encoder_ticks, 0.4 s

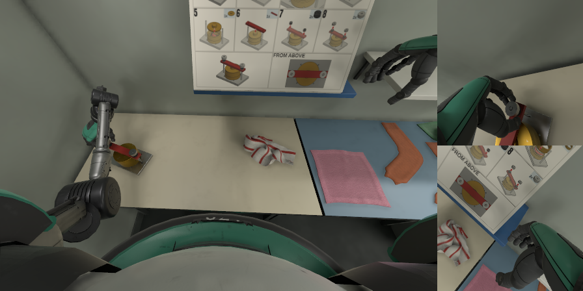R joints 12 61 19 119 69 -93 9, 420 -379 1193, 0 1 -100, 98 18 0, 65, tips 15 7 124, 21 86 126, 4 86 125, -13 87 122, -28 89 109. L joints 26 13 13 72 -31 -104 95, 440 488 892, 1 0 -100, 48 -88 0, 29, tips 15 -24 124, 24 -69 125, 6 -69 125, -10 -41 62, -21 -39 56. Torso joints 385. Base. Head 2 55. Camera 80 2 1431, 55 2 -83, 4 -100 0
2187,2742,2267,3401,2835,991,2151,65,15,7,124,21,86,126,4,86,125,-13,87,122,-28,89,109,2343,2198,2196,2866,1696,859,3123,29,15,-24,124,24,-69,125,6,-69,125,-10,-41,62,-21,-39,56,385,0,0,2048,2073,2679

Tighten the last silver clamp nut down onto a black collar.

2188,2742,2266,3400,2835,991,2151,65,15,6,124,21,86,126,4,86,125,-13,87,122,-28,89,110,2342,2197,2195,2866,1693,858,3125,30,15,-24,124,24,-70,125,6,-69,125,-10,-41,64,-22,-39,59,385,0,0,2048,2073,2679
